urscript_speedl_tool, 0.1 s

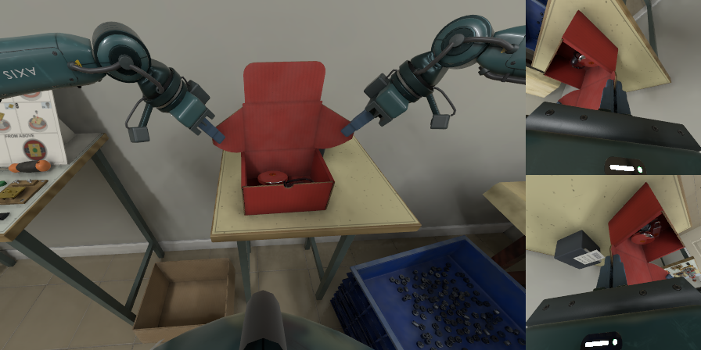R 191 229 416, -48 83 30, -53 0 -85, 2. L -99 234 395, 44 83 36, -63 0 78, 2. Base. Head 0 41. Camera 400, 0 66 75, 100 0 0

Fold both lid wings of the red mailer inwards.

speedl(in_tool([-0.003, 0.049, -0.001, 0.38, 0.01, 0.55]), a=5) # right
rq_move(255) # right
speedl(in_tool([-0.001, -0.050, 0.001, -0.40, 0.03, -0.57]), a=5) # left
rq_move(255) # left
set_base([0.000, 0.000, 0.00])
set_head([0.00, 0.00])
